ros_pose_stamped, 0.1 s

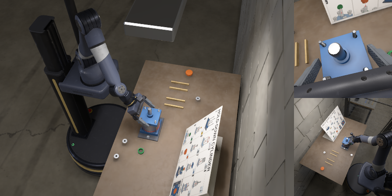R 474 -230 119, 66 0 -75, 1 -100 0, 110. Base. Camera 756 -1036 1345, -21 58 -78, 96 27 -5
pose: {position: {x: 0.4742, y: -0.2296, z: 0.1186}, orientation: {x: -0.935, y: -0.005, z: -0.355, w: 0.001}}
gripper: {position: 0.1098}
base: {forward: 0.0000, left: 0.0000, turn_left: 0.000}

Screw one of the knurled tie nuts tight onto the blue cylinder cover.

pose: {position: {x: 0.4741, y: -0.2301, z: 0.1222}, orientation: {x: -0.935, y: -0.005, z: -0.355, w: 0.001}}
